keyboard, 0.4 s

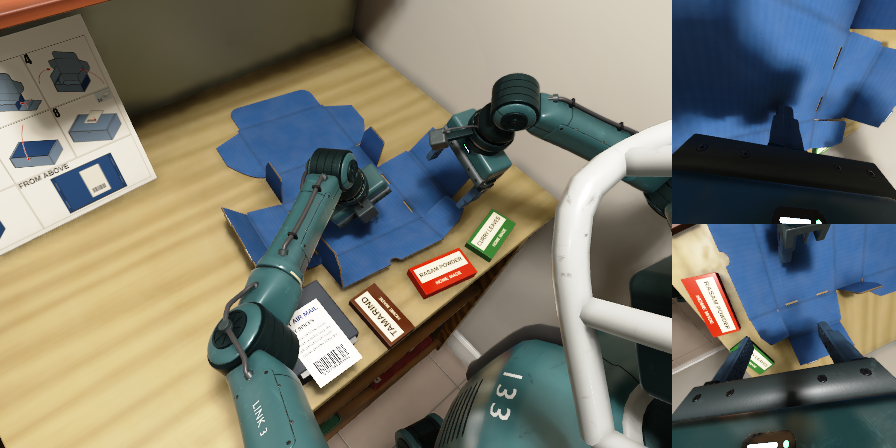R 276 618 568, -11 98 19, -49 -22 85, 90. L 160 733 562, 46 85 26, 74 -53 42, 0. Base. Camera 758, 10 80 59, 99 -13 0

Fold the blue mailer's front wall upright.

R> d40 f24 w12 k5 q1 l1 x43 L> a2 f8 w2 q1 z2
